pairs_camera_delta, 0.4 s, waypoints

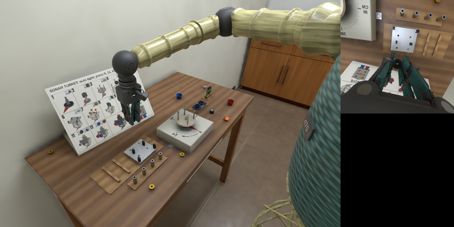R -155 16 806, -1 80 60, -74 40 -55, 19. Base. Camera 648, 0 -81 -59

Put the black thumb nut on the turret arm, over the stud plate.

position x=+117 y=-35 z=+27 rotation rx=+0.0 ry=-22.4 rz=-17.4 grip=-19 | base forward=+0 left=+0 turn_left=+0.0
